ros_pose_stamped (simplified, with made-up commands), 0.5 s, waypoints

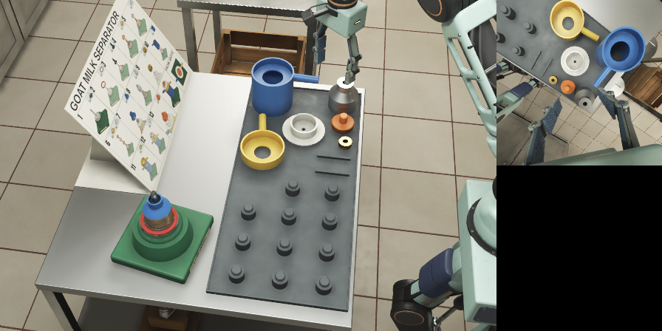R 379 -404 1035, -1 1 -100, 76 -65 -1, 84. Base. Camera 391 712 2028, 11 -62 -78, -99 -16 -2
pose: {position: {x: 0.3788, y: -0.4036, z: 1.0350}, orientation: {x: -0.907, y: -0.421, z: 0.001, w: 0.006}}
gripper: {position: 0.0845}
base: {forward: 0.0000, left: 0.0000, turn_left: 0.000}

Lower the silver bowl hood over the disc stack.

pose: {position: {x: 0.3482, y: -0.4454, z: 0.9663}, orientation: {x: -0.903, y: -0.430, z: 0.003, w: 0.003}}
base: {forward: -0.0002, left: -0.0001, turn_left: 0.000}
